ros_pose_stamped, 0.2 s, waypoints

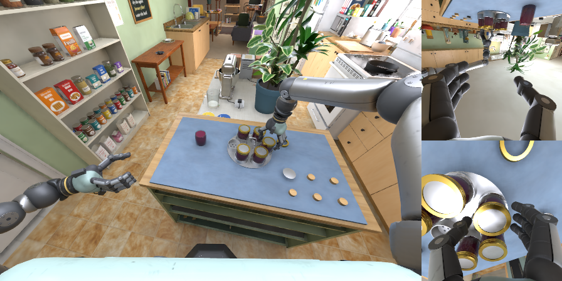R 633 -304 986, 0 -1 -100, -60 -80 1, 77, tips 0 -47 145, 23 44 147, 0 47 147, -23 43 147. L 392 298 1115, 44 -90 -2, 90 44 1, 84, tips 0 51 145, 23 -49 146, 0 -50 146, -23 -50 146. Base. Camera 133 2 1543, 67 1 -74, 1 -100 0
right_pose: {position: {x: 0.6332, y: -0.3038, z: 0.9859}, orientation: {x: 0.948, y: -0.319, z: 0.000, w: 0.003}}
right_gripper: {position: 0.0765}
right_thumb: {thumb_x: 0.0000, thumb_y: -0.0469, thumb_z: 0.1448}
right_index: {index_x: 0.0230, index_y: 0.0436, index_z: 0.1472}
right_middle: {middle_x: 0.0000, middle_y: 0.0473, middle_z: 0.1466}
right_ring: {ring_x: -0.0230, ring_y: 0.0433, ring_z: 0.1468}
left_pose: {position: {x: 0.3925, y: 0.2983, z: 1.1145}, orientation: {x: 0.380, y: 0.605, z: -0.367, w: 0.596}}
left_gripper: {position: 0.0837}
left_thumb: {thumb_x: 0.0000, thumb_y: 0.0514, thumb_z: 0.1450}
left_index: {index_x: 0.0230, index_y: -0.0493, index_z: 0.1464}
left_middle: {middle_x: 0.0000, middle_y: -0.0500, middle_z: 0.1463}
left_ring: {ring_x: -0.0230, ring_y: -0.0499, ring_z: 0.1464}
base: {forward: 0.0000, left: 0.0000, turn_left: 0.000}

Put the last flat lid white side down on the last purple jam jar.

right_pose: {position: {x: 0.6330, y: -0.3036, z: 0.9866}, orientation: {x: 0.947, y: -0.320, z: 0.001, w: 0.002}}
right_gripper: {position: 0.0778}
right_thumb: {thumb_x: 0.0000, thumb_y: -0.0474, thumb_z: 0.1445}
right_index: {index_x: 0.0230, index_y: 0.0464, index_z: 0.1462}
right_middle: {middle_x: 0.0000, middle_y: 0.0475, middle_z: 0.1466}
right_ring: {ring_x: -0.0230, ring_y: 0.0461, ring_z: 0.1468}
left_pose: {position: {x: 0.3926, y: 0.2974, z: 1.1147}, orientation: {x: 0.378, y: 0.603, z: -0.370, w: 0.597}}
left_gripper: {position: 0.0843}
left_thumb: {thumb_x: 0.0000, thumb_y: 0.0518, thumb_z: 0.1449}
left_index: {index_x: 0.0230, index_y: -0.0497, index_z: 0.1464}
left_middle: {middle_x: 0.0000, middle_y: -0.0503, middle_z: 0.1463}
left_ring: {ring_x: -0.0230, ring_y: -0.0495, ring_z: 0.1463}
base: {forward: -0.0001, left: 0.0000, turn_left: 0.000}
